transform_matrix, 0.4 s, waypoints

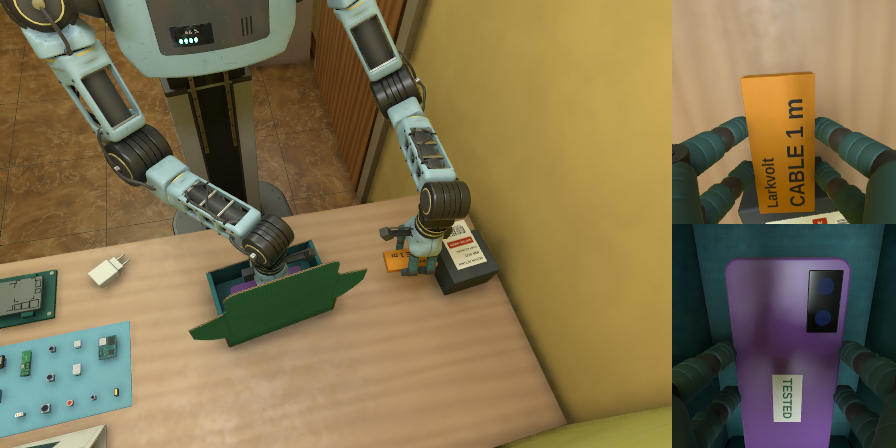R 456 -27 46, 0 0 -100, 100 -2 0, 69, tips 19 -40 130, 19 45 131, -19 45 131, -19 -40 131. L 522 264 112, 0 0 -100, -95 30 0, 40, tips 19 26 131, 19 -30 131, -19 -27 131, -19 29 131. Base. Camera 791 -126 915, -43 29 -86, 40 91 11
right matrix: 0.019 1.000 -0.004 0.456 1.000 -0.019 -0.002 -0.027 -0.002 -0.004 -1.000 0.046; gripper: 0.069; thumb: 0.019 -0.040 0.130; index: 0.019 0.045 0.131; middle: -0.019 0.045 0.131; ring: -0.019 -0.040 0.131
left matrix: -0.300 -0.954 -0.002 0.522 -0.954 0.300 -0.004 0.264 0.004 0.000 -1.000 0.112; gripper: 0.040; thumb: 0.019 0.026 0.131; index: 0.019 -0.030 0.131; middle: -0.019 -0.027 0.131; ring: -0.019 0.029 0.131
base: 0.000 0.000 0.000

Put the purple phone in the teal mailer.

right matrix: 0.018 1.000 0.001 0.456 1.000 -0.018 0.000 -0.027 0.000 0.001 -1.000 0.017; gripper: 0.054; thumb: 0.019 -0.024 0.129; index: 0.019 0.020 0.129; middle: -0.019 0.019 0.128; ring: -0.019 -0.016 0.128
left matrix: -0.300 -0.954 -0.002 0.522 -0.954 0.300 -0.003 0.264 0.003 0.001 -1.000 0.111; gripper: 0.026; thumb: 0.019 0.017 0.129; index: 0.019 -0.017 0.128; middle: -0.019 -0.013 0.128; ring: -0.019 0.016 0.128
